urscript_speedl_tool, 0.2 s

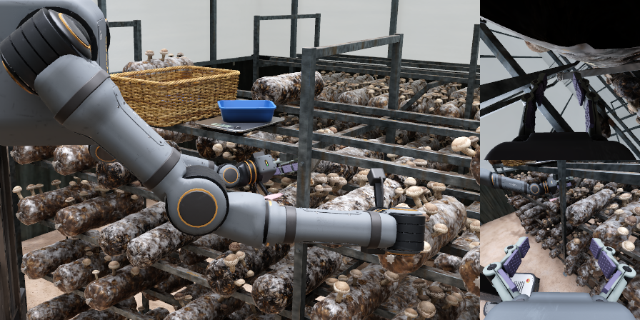R 213 421 1109, -20 29 94, 98 9 18, 106. L 172 453 1651, 90 -6 44, -28 68 67, 49. Camera 1539, 0 26 97, 100 -1 0

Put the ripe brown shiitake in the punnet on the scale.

speedl(in_tool([0.000, 0.000, 0.000, 0.00, 0.00, 0.00]), a=5) # right
rq_move(0) # right
speedl(in_tool([0.030, -0.025, 0.058, 0.02, 0.07, 0.71]), a=5) # left
rq_move(136) # left
